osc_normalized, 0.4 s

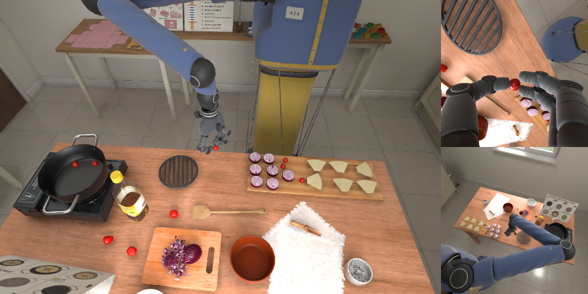R 559 -313 150, 6 6 -100, -82 57 -1, 14, tips 0 -19 158, 15 17 159, -15 19 160. Base. Camera 1222 -151 970, -63 -13 -77, -17 98 -3

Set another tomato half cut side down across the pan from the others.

[0.172, -0.571, 0.114, 0.029, -0.018, -0.038, 0.87, 0.000, 0.000, 0.000, 0.000, 0.000, 0.000, 0.000, 0.000, 0.000, 0.000, 0.000, 0.000]
